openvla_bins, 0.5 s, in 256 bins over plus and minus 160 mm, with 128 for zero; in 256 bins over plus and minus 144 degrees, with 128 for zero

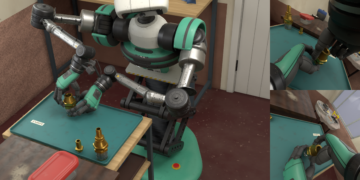R -271 46 1623, 6 82 57, -91 28 -31, 43, tips 17 18 124, 24 75 126, 6 76 125, -10 43 56, -22 42 51. L -263 76 1645, -83 49 26, -8 -57 82, 33, tips 14 -23 124, 24 -71 124, 6 -71 125, -10 -43 56, -22 -42 51. Base. Camera 1019, -6 -82 -57

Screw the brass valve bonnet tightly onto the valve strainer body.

127 128 129 131 171 158 74 127 130 128 128 128 128 128 128 128 128 128 128 128 128 128 128 128 128 128 128 128 48 129 127 128 128 128 128 128 128 128 128 128 128 128 128 128 128 128 128
